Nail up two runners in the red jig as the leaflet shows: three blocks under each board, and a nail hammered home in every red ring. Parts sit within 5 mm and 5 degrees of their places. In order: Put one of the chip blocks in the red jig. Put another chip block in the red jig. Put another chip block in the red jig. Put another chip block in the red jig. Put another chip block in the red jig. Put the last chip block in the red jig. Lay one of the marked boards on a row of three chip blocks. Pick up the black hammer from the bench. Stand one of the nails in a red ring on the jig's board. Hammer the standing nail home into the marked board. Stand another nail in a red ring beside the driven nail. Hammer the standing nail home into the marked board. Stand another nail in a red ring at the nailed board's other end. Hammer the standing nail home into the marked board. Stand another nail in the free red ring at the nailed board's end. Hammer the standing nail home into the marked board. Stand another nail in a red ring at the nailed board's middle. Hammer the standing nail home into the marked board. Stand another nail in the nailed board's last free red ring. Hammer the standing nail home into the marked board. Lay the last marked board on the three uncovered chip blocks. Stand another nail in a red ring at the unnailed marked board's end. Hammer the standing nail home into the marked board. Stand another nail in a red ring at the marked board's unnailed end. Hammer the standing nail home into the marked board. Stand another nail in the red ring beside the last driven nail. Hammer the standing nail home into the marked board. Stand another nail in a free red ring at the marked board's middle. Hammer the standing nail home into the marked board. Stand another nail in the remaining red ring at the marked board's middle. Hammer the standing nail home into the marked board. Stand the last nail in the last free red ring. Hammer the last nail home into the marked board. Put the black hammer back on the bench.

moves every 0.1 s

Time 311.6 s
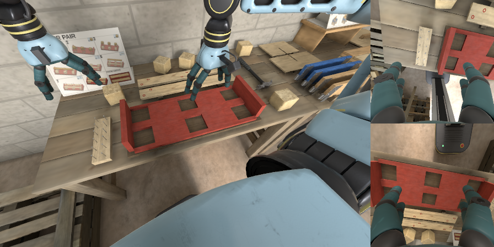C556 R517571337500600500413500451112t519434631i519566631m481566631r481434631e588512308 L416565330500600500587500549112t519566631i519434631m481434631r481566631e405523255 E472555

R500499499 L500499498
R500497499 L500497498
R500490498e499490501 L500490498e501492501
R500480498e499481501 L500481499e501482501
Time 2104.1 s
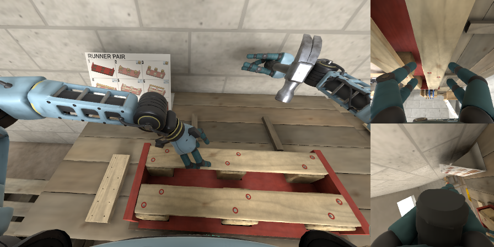C551 R560560376407497537485594471000t519525626i519536641m481515641r481490640e614554280 L513597301557582498504500600059t519538631i519463631m481462631r481538631e407538293 E500550

R480640491540504481500i500459493m500493499e484559505
R479649489546505479500t500529467i500453492m500495499r500499500e474568508
R491556493517503492500i500451491m500498499e491526503
R504454499483500505500i500452491m500494499r500499500e511478498
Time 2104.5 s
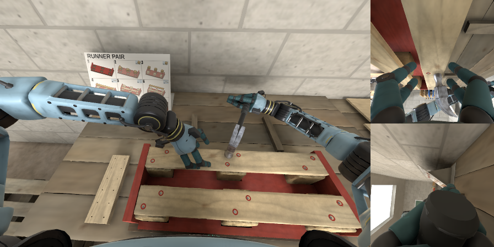C551 R554597373408496539499600508000t519526625i519537641m481511640r481488640e607573279 L513597300557582498504500600059t519538631i519463631m481462631r481538631e407538291 E500550

R512433502474499507500i500449490e515466500
R510473502482499502500i500446489e503485505
R505507502i500444487m500491499e495499508
Ri500442486m500493499e495503506
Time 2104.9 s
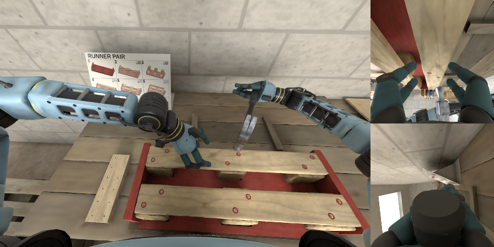C551 R558587375408501538497600491000t519525626i519535641m481519641r481488640e611565280 L513597301557582498504500600059t519538631i519463631m481462631r481538631e407538292 E500550

Rt500530465i500442485m500492499
Ri500442484
Ri500441484m500489498
R498497498i500441483m500487498
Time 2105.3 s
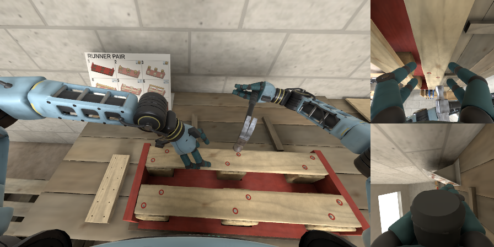C551 R558587375408500538497600492000t519524626i519534641m481519641r481488640e611566280 L513597300557582498504500600059t519538631i519463631m481462631r481538631e407538292 E500550

R490498495495499501500t500531464i500441482m500486498e500498501
R480499489495498501500m500486497e503498498
R464499479495497501500i500441482m500485497e507498493
R455498473496496501500m500484496e507499493
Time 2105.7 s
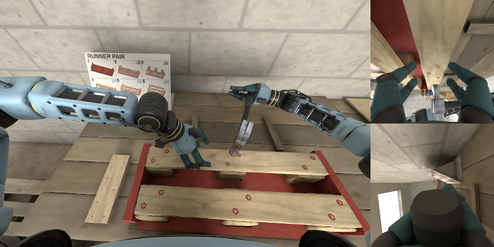C551 R550587371407500536497600492000t519524627i519533641m481513640r481488640e612565278 L513597300557582498504500600059t519538631i519463631m481462631r481538631e407538292 E500550

R463498477m500485496e505499495
R480498487e502497499
Rm500486496e500498501
Rm500486496
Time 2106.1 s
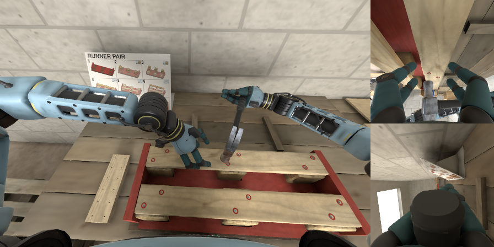C551 R544587367406500534497600492000t519524627i519533641m481508639r481488640e614565276 L513597300557582498504500600059t519538631i519463631m481462631r481538631e407538292 E500550

R499498499495499501500
R499498498
hold
R499495498m500489497
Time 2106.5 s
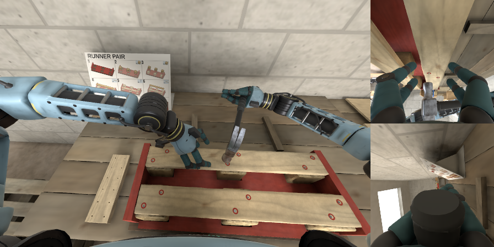C551 R544587367406499534496600492000t519524627i519533641m481506638r481488640e613565276 L513597300557582498504500600059t519538631i519463631m481462631r481538631e407538292 E500550

R497481498495500502500
R497456498492499505500m500490497
R505401503473497512500m500490498e507463499
R512369506459496516500e505448503
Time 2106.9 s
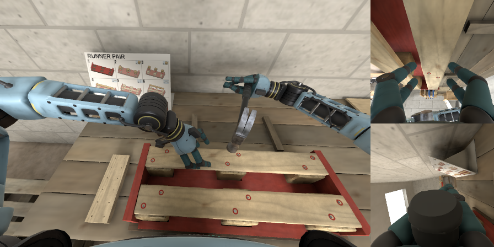C551 R544567367405496532489597480000t519523627i519533641m481511640r481488640e615561275 L513597300557582498504500600059t519538631i519463631m481462631r481538631e407538292 E500550

R505445501479498507500m500490498e502477501
R489566492516502492500m500490498e495525502
R477666487547505481500m500493498e482570507
R476677486555505479500m500502501r500501500e470580508
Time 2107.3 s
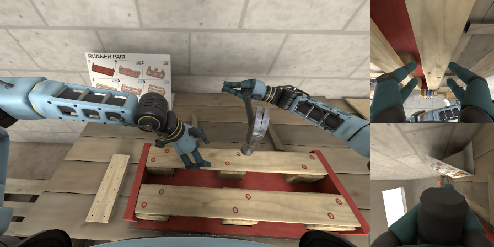C551 R543579367405496532493599490000t519524627i519533641m481502638r481487640e614563277 L513597301557582498504500600059t519538631i519463631m481462631r481538631e407538293 E500550

R490568493521503491500m500504501e489532503
R506434501476499506500i500453490m500502500e514467495
R521337508449496517500t500531465i500450488m500504501e525426493
R523325508445496520500i500447487r500503499e515426498
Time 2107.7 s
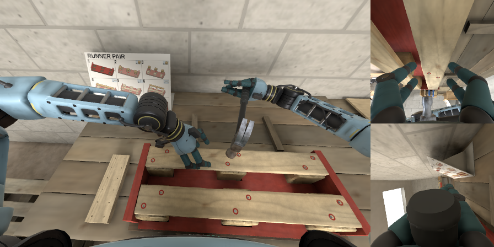C551 R544569368405496532489598481000t519524626i519534641m481518641r481487640e614563276 L513597300557582498504500600059t519538631i519463631m481462631r481538631e407537292 E500550

R509431501480498508500i500473498m500491498e505471498
R490564493522502492500i500476498r500502499e495525502
R477664488552505480500t500530466i500471498m500495499e482570506
R475674486556506479500i500464498m500499499r500502500e471579506
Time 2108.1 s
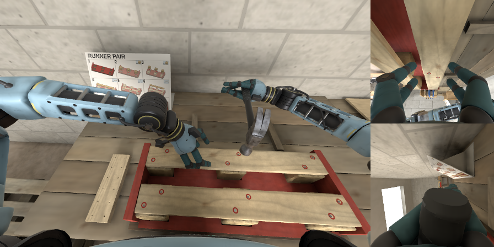C551 R543579367405495532493600494000t519528624i519541640m481510640r481489639e614563277 L513597301557582498504500600059t519538631i519463631m481462631r481538631e407538293 E500550

R490567491521504491500t500527469i500460497m500501500e490531502
R506435500478499507500i500456496m500499500e514470493
R521338508451496517500i500453494r500503500e525429492
R523325509447495520500i500451493r500502500e515427498
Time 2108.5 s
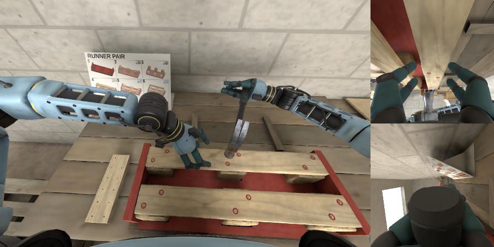C551 R544569367406495533489598484000t519526625i519538641m481521641r481488640e614563276 L513597300557582498504500600059t519538631i519463631m481462631r481538631e407537292 E500550

R508429501476497508500t500529467i500450491m500487498e505470498
R490563492518502492500i500448490m500488498e495524503
R477664488550505480500i500445488m500491498r500500499e482570506
R476675486555506479500t500529466i500442486m500498499e470581509
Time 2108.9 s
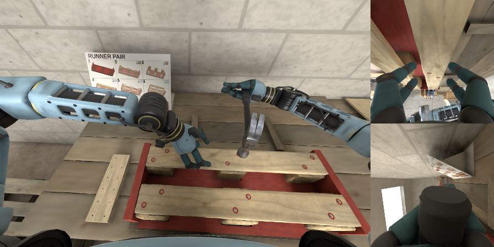C551 R541588366406496532497600504000t519525625i519536641m481511640r481489640e614563277 L513597301557582498504500600059t519538631i519463631m481462631r481538631e407537292 E500550

R490568492521504491500i500440485m500501500r500499500e490531501
R506434500478500507500t500530465i500440484e514469495
R520338506452496517500r500506499e525427493
R522324508448495520500i500439483r500503499e515427497
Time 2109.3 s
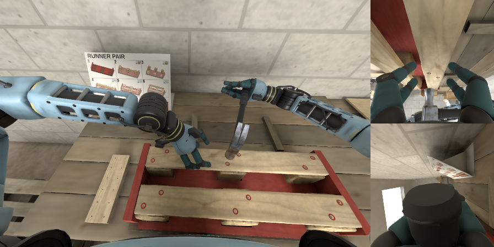C551 R544569367405495532489598484000t519524626i519534641m481519640r481487640e614562276 L513597300557582498504500600059t519538631i519463631m481462631r481538631e407537292 E500550

R508429501476498509500i500460493m500489499e505471499
R490563493518502492500i500457492m500491499r500502499e495525502
R477664488550506480500i500454491m500495499e483571505
R476674486556507479500i500449490m500499500e471580507
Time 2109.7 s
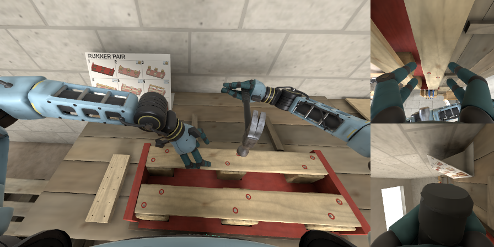C551 R541588366406496532497600504000t519526625i519537641m481511640r481489639e614563277 L513597301557582498504500600059t519538631i519463631m481462631r481538631e407537292 E500550

R490566491521504491500i500446488m500501500e491531500
R505447499481499505500i500444487e512474495
R513422503473498506500i500441485e518459494
R511465504482499502500i500440484m500501500r500503500e506478500
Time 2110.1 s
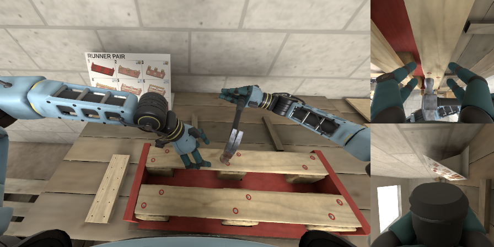C551 R542584366406497533496600497000t519525626i519535641m481517641r481489639e614565276 L513597300557582498504500600059t519538631i519463631m481462631r481538631e407537293 E500550

R506504503i500440483m500495499e498496504
Rr500501500
Ri500439482m500494499
Rm500490499
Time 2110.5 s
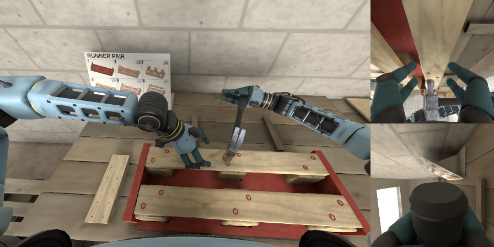C551 R543587366406499533497600495000t519525626i519535641m481520641r481490639e613565276 L513597300557582498504500600059t519538631i519463631m481462631r481538631e407537292 E500550

R499497497494500500500
Ri500440482m500489498
Rm500487498
Rm500486497
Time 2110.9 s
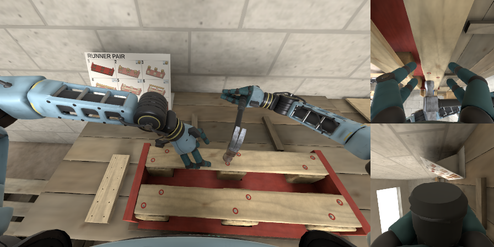C551 R543587367406499533497600494000t519524626i519534641m481516641r481490639e613564277 L513597300557582498504500600059t519538631i519463631m481462631r481538631e407537292 E500550

Ri500440482m500486496
Rm500486496
Rm500488496 L501499497500500499500
Rm500488497 L503499496500500497500
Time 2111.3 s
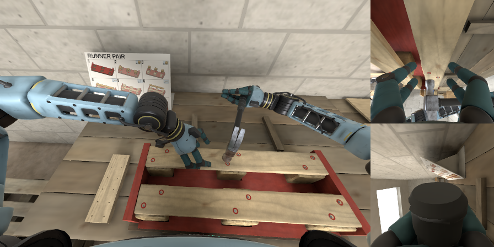C551 R543587367406499533497600494000t519524626i519534641m481507638r481490639e614564277 L513597300558582498504500600059t519538631i519463631m481462631r481538631e407537292 E500550

Rm500490498 L508499494500501495500
L514498491499501492500
R500495499 L519498489499502489500
R503491500493501501500m500490497 L521498487499502488500
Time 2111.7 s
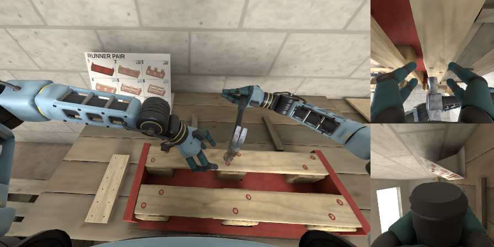C551 R544586367406499533497600494000t519524626i519534641m481508639r481490639e614564277 L519596298565576496505500600059t519538631i519463631m481462631r481538631e408539293 E500550

R509482503491501502500 L521498487499502487500
R516473506488501503500 L521497487499502487500
R521464508486501504500m500492498 L521497487499502487500
R524460509483502504500 L522498487499502487500
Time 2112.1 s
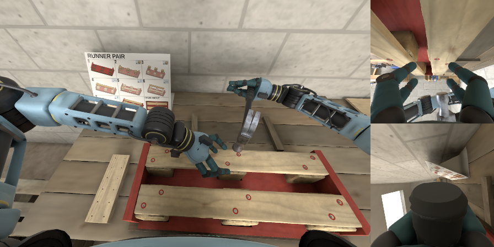C551 R548579369406499535494599487000t519524626i519534641m481506638r481490639e615561276 L526595294575566494507500600059t519538631i519463631m481462631r481538631e410544295 E500550

R525457509483502505500 L522498487499502487500
R525457510483503505500m500492498 L522498487499502487500
R520465508486502504500 L521498487499502487500
R511478504489501502500m500492498 L521498487499501487500
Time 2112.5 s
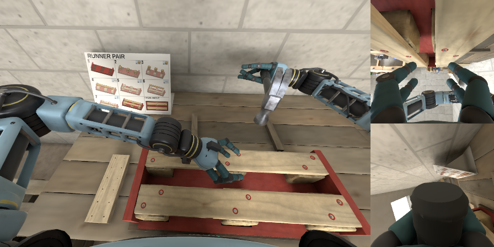C551 R558564373407500537489595472000t519524626i519534641m481507639r481490639e615556276 L536594290584553491510500599059t519538631i519463631m481462631r481538631e413549297 E500550

L521498487499501487500
Rm500493499 L522498487499501487500
L518498489499501489500
R499498499495500501500m500494499
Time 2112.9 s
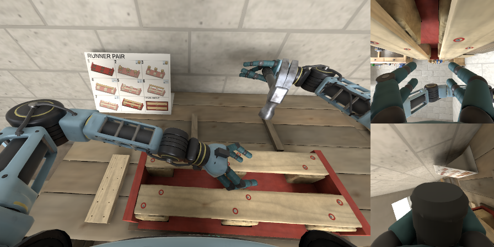C551 R558563373407501537489595470000t519524626i519534641m481512640r481490639e615555276 L543594286591540489512500599059t519538631i519463631m481462631r481538631e417560298 E500550

Rm500494499
Rm500491498 L499499498500500499500
R498498498
hold
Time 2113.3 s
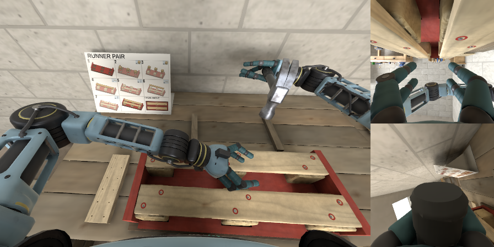C551 R558563373407500537488595470000t519524626i519534641m481513640r481490639e615555276 L544593286591539489512500599059t519538631i519463631m481462631r481538631e418562298 E500550

hold
R497501497 L494500501500500502500e499488501
R495505496497500500500m500491498 L488500504501499506500e495478501
R491510495498500499500m500490498 L477501509501498511500e491462500
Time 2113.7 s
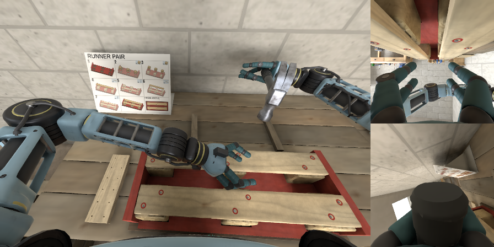C551 R558565373407500537488595471000t519524626i519534641m481511640r481490639e615555276 L541594287590543490511500599059t519538631i519463631m481462631r481538631e417559298 E500550

R487515493500499498500e499503502 L469502513502497516500e488455497
R485518492501499498500e500506500 L463502516502497519500e486456494
R485519491501499498500m500492498e499507501 L461502517502497521500
R485520491501499498500m500491498e499508500 L460503517502497522500
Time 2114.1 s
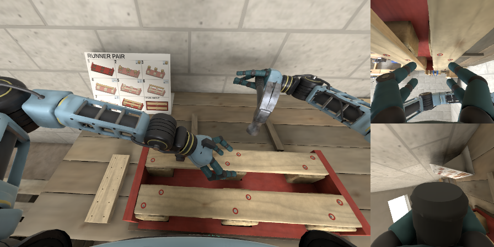C551 R553571371407500536491597477000t519524626i519534641m481513640r481490639e616558275 L529595293579562494507500600059t519538631i519463631m481462631r481538631e411545296 E500550

R485520492501499498500e498507502 L461502517502498522500
R485520492501499498500m500488497e497507504 L460502517502497522500
R485520492501498498500e497506502 L462502516502497521500
R485520491501498498500m500488497e497507502 L473501511501498515500
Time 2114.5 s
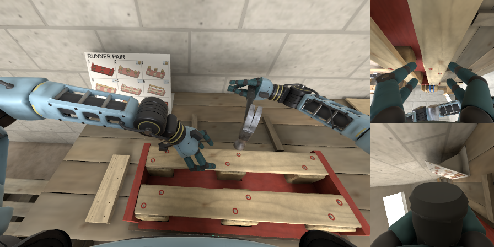C551 R548579368406500535494598484000t519524626i519534641m481510639r481490639e615561275 L515597299561579498503500600059t519538631i519463631m481462631r481538631e407537292 E500550

R485520491501499498500e497507503
R485520492500499498500e497507502
R486519492500499498500m500490498e497507502
R490512494e497505503
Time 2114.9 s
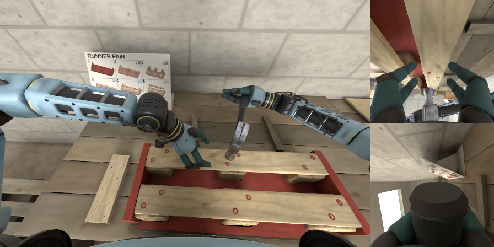C551 R544587366406500534497599490000t519524626i519534641m481511640r481490639e614564276 L513597300558582498503500600059t519538631i519463631m481462631r481538631e407535292 E500550

R494505496m500490498e498501503
Re499498502
hold
Rm500487497
R499495498m500486496
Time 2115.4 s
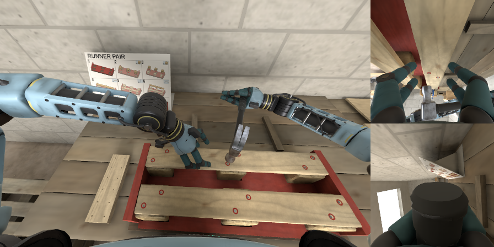C551 R543588365406500534497599491000t519524626i519534641m481512640r481490639e614565276 L513597300558582498503500600059t519538631i519463631m481462631r481538631e407535292 E500550

R497481499496500501500
R497456500492499504500m500488497
R504401506474497511500e505461501
R512370508459496516500e503449505
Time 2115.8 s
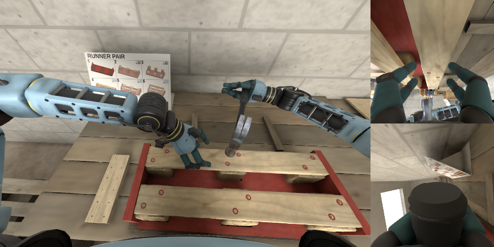C551 R543574366406498533493599484000t519524626i519534641m481511640r481490639e615560275 L513597300558582498503500600059t519538631i519463631m481462631r481538631e407535292 E500550

R504445501480498506500m500489497e501476503
R489565492516502492500e495527503
R478663486547505480500m500493498e485569505
R477674485553505479500m500502500e474580506
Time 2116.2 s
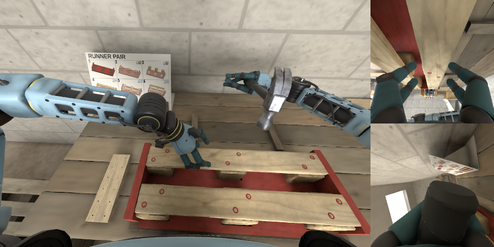C551 R542579366405498532494599489000t519524626i519534641m481502638r481488640e614562277 L513597301558582498503500600059t519538631i519463631m481462631r481538631e407535292 E500550

R491568492520503491500m500504501e491530501
R506435501478499507500i500444485m500506501e511470498
R518338509449497518500i500441483r500502500e522427495
R520327509445496520500i500440482m500502501r500501500e513427500
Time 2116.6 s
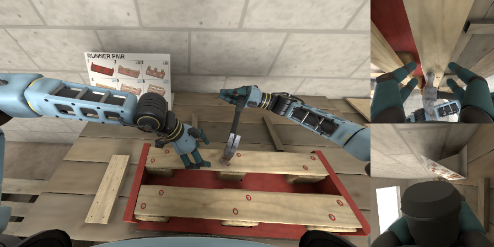C551 R542578366406498533494599489000t519524627i519533641m481518640r481489640e615562276 L513597300558582498503500600059t519538631i519463631m481462631r481538631e407535291 E500550

R506432501480498508500i500468496m500489499e504471499
R490562492521501492500i500465495m500492499e495524503
R478663487552505480500i500461494m500495499e484569505
R477672485555506479500i500456494e473580507
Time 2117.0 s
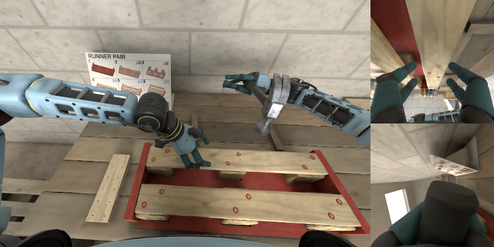C551 R541579366405497532495600493000t519526625i519538641m481509639r481489640e614562277 L513597301558582498503500600059t519538631i519463631m481462631r481538631e407535292 E500550

R490566492521504491500i500452492m500501500e491530500
R506434501478499507500i500449491e513468494 L498499498
R521340509452496517500i500446489r500504499e522427496
R526327511447495519500i500444488r500503499
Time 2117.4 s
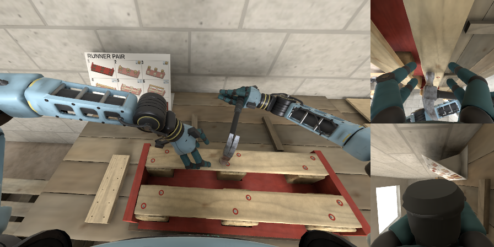C551 R541578366406497533494600492000t519525626i519536641m481520641r481489640e615562276 L513597300558582498503500600059t519538631i519463631m481462631r481538631e407535292 E500550

R511429503476498508500i500458494m500494499r500501500
R492561493517502492500i500455493m500495499
R478661487549505481500i500453492m500496500e484569504
R477672485555506479500i500448490m500496500e473578507
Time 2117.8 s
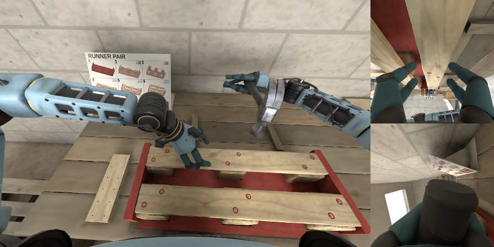C551 R542580367405497532495600493000t519526625i519538641m481513640r481489640e614563277 L513597301558582498503500600059t519538631i519463631m481462631r481538631e407535292 E500550

R490565491521503492500i500446489m500498500e491528501
R506434501479499507500i500443487m500496499e513469494
R520340508452496517500i500440485m500499500r500506499e523428494
R521326508448495519500i500439484r500504499e514427498
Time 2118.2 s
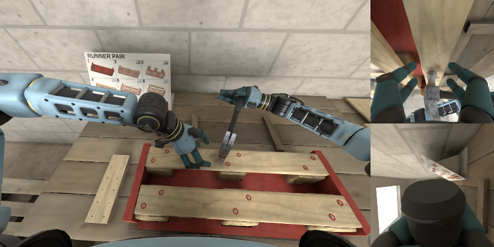C551 R542579366406497533494600492000t519524626i519535641m481521641r481488640e615562276 L513597300558582498503500600059t519538631i519463631m481462631r481538631e407535291 E500550

R507429500476498508500i500463495r500502500e505469499
R489560492517502492500i500460494m500493499e496524501
R478661487549505481500i500457493m500494499e484569505
R477672485555505479500i500452492m500498499e473580507
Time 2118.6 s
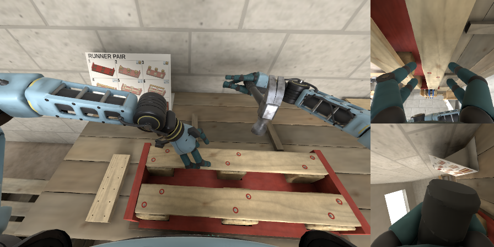C551 R542580366405497533495600492000t519526625i519538641m481512640r481489640e615562277 L513597301558582498503500600059t519538631i519463631m481462631r481538631e407535292 E500550

R491566491522503491500i500449490m500498500r500499500e491530501
R505448499482500505500i500446489r500503499e512474494
R512422501475499507500i500443488r500508499
R511464500484500503500i500441486m500502500
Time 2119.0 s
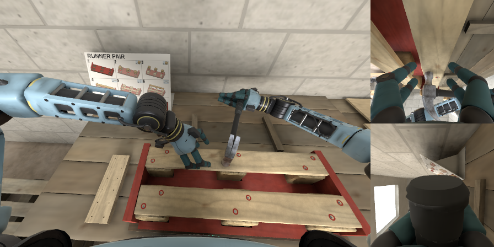C551 R541586365406498534497600498000t519525625i519536641m481517641r481490640e615564275 L513597300558582498503500600059t519538631i519463631m481462631r481538631e407535292 E500550

R505503500492500499500i500440484
R503509501m500496499
Ri500440483r500498500
Ri500439483m500491499
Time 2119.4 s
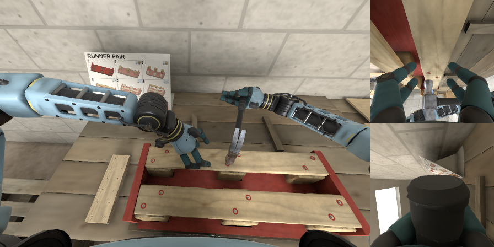C551 R543587365406500534498600494000t519525626i519535641m481518641r481490640e614564275 L513597300558582498503500600059t519538631i519463631m481462631r481538631e407535291 E500550

R498497497i500439482m500491498
R499497498m500490498 L500499499
R502494500494501501500m500488498 L509500506
R506488501493502502500m500489498 L517500512
